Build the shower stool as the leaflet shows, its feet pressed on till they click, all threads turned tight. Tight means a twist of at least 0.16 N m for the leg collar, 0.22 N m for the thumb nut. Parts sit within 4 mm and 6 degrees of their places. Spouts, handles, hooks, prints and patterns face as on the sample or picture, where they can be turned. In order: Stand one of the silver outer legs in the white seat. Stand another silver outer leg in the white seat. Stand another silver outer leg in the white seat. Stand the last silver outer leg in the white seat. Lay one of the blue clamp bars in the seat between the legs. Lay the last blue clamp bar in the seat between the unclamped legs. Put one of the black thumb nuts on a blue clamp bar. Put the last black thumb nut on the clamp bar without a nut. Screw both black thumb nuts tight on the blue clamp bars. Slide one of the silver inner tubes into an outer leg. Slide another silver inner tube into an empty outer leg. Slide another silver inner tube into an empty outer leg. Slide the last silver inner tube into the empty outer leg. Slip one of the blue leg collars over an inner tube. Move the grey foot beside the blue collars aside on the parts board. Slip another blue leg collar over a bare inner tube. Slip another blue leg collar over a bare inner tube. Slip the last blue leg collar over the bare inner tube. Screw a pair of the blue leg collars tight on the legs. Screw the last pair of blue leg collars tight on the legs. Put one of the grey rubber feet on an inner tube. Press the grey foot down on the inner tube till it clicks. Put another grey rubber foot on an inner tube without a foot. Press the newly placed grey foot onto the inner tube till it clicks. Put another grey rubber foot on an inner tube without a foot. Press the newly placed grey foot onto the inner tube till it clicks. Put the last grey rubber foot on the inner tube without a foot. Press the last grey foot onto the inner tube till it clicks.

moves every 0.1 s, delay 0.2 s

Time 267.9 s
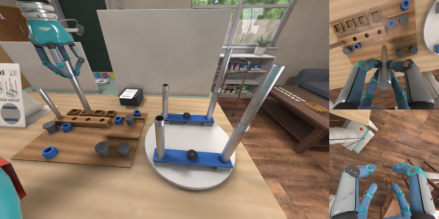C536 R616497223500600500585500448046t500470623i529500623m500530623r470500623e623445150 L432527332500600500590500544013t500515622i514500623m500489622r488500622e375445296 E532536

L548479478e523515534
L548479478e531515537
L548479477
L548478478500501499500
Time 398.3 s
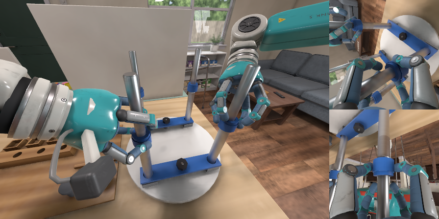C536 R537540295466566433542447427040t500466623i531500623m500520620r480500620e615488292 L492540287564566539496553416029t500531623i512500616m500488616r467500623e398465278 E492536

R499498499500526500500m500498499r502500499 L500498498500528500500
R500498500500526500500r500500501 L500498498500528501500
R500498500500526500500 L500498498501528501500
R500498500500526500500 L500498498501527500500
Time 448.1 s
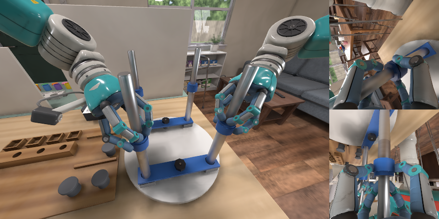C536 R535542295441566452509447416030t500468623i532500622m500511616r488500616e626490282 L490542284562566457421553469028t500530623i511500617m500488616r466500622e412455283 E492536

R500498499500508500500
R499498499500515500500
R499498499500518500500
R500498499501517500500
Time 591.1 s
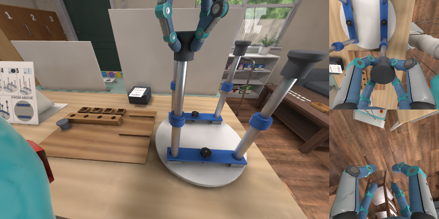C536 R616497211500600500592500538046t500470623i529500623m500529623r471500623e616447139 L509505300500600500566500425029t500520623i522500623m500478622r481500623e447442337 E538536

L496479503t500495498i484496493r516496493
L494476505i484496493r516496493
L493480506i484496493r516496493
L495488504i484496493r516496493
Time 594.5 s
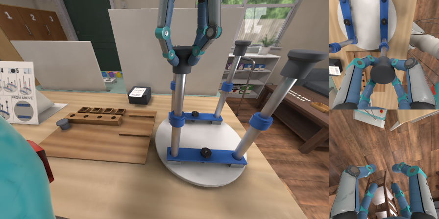C536 R616497211500600500592500538046t500470623i529500623m500529623r471500623e616447139 L509510301500600500566500425029t500520623i522500623m500478623r481500623e448445338 E538536

L500499500i484495493m501514494r516495492
L499498500i484495493m501514494r516495492
Li484495493m501514494r516495492
Li484495493m501515494r516495493
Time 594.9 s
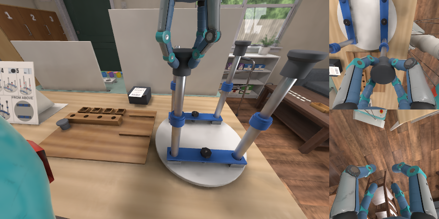C536 R616497211500600500592500538046t500470623i529500623m500529623r471500623e616447139 L509511301500600500566500425029t500520623i522500623m500478622r481500623e448445338 E538536

Li484495493m501515494r516495493
Li484495493r516495492
Li486497494m501514494r514497493
L500499499500501500500t500498500i493498498m500507498r507498498
Lt500501500i501500500m500499500r499500500
L499499499500502500500t500502500i502500500m500498500r498500500
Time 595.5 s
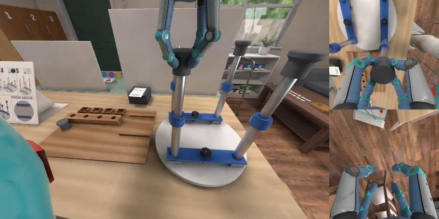C536 R616497211500600500592500538046t500470623i529500623m500529623r471500623e616447139 L509511301500600500566500425029t500520623i522500623m500478622r481500623e448445338 E538536

L499500500500502500500t500503500i503500500m500497500r497500500
L499505500t500504500i503500500m500497500r497500500
L500513500500498500500t500510500i509500500m500491500r489500500
L500519499t500511500i510500500m500491500r488500500
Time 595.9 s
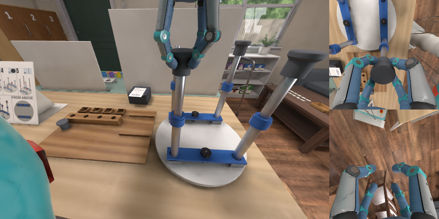C536 R616497211500600500592500538046t500470623i529500623m500529623r471500623e616447139 L509512301500600500564500423036t500524623i525500623m500475623r477500623e448446338 E538536

L500522499r490500500
L500521499m500496500
L499520500
L499515500t500501500
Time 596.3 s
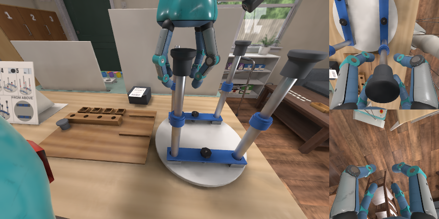C536 R616497211500600500592500538046t500470623i529500623m500529623r471500623e616447139 L509521301500600500565500424055t500534623i534500623m500466623r466500623e450451339 E538536

L499509499m500499500r499500500
L500505499
L500505499
L500506500
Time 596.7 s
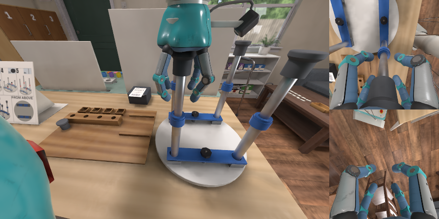C536 R616497211500600500592500538046t500470623i529500623m500529623r471500623e616447139 L509526301500600500565500424057t500535623i535500623m500465623r465500623e450455340 E538536

L499508500500499500500
L499510500
L498512500
L498514501
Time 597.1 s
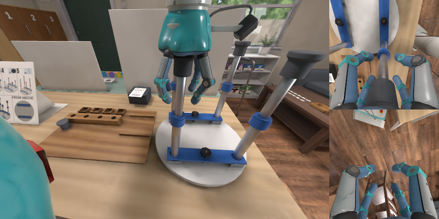C536 R616497211500600500592500538046t500470623i529500623m500529623r471500623e616447139 L509527301501600500566500425057t500535623i535500623m500465623r465500623e451455340 E538536

L498517501
hold
L498518501
hold
hold
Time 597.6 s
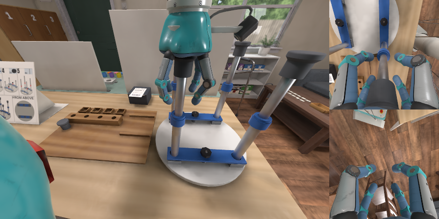C536 R616497211500600500592500538046t500470623i529500623m500529623r471500623e616447139 L510527301501600500566499425057t500535623i535500623m500465623r465500623e451456340 E538536

L497507501
L497495501e499494499
L499476501e497482497
L499457500
L499447498
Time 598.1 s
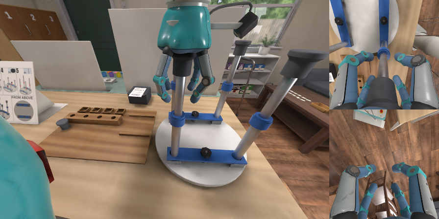C536 R616497211500600500592500538046t500470623i529500623m500529623r471500623e615447138 L509525301500600500566500425057t500535623i535500623m500465623r465500623e450454339 E538536

L499449498
L499460499
L499473500
L499486500
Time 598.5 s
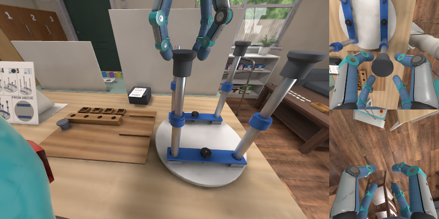C536 R616497211500600500592500538046t500470623i529500623m500529623r471500623e616447139 L509505301500600500566500425057t500535623i535500623m500465623r465500623e447444337 E538536

hold
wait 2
L500499499
hold
L500499498
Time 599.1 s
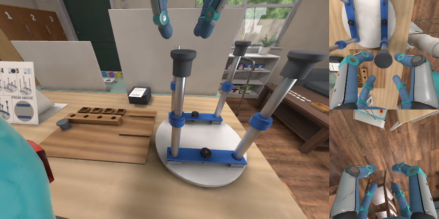C536 R616497211500600500592500538046t500470623i529500623m500529623r471500623e615447139 L509500301500600500566500425057t500535623i535500623m500465623r465500623e446441336 E538536

hold
hold
hold
B500500505
B500500518
